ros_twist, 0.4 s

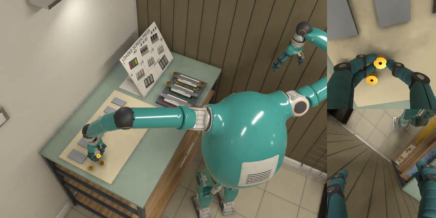R 267 -350 1153, 0 0 -100, 0 100 0, 126, tips 0 -75 146, 12 74 147, -12 74 147. L 153 719 825, -1 -2 -100, 56 -83 1, 18, tips 0 17 145, 12 -17 146, -12 -18 147. Base. Camera -711 571 2262, 60 -15 -79, -23 -97 0

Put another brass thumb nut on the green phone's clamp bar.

right_twist: {linear: {x: 0.000, y: 0.000, z: 0.000}, angular: {x: 0.00, y: 0.00, z: 0.00}}
right_gripper: {position: 0.126}
right_thumb: {thumb_x: 0.000, thumb_y: 0.000, thumb_z: 0.000}
right_index: {index_x: 0.000, index_y: 0.000, index_z: 0.000}
right_middle: {middle_x: 0.000, middle_y: 0.000, middle_z: 0.000}
left_twist: {linear: {x: 0.001, y: -0.001, z: 0.050}, angular: {x: 0.00, y: 0.00, z: 0.00}}
left_gripper: {position: 0.002}
left_thumb: {thumb_x: 0.000, thumb_y: -0.006, thumb_z: -0.001}
left_index: {index_x: 0.000, index_y: 0.005, index_z: 0.002}
left_middle: {middle_x: 0.000, middle_y: 0.004, middle_z: -0.003}
cmd_vel: {linear: {x: 0.000, y: 0.000}, angular: {z: 0.000}}
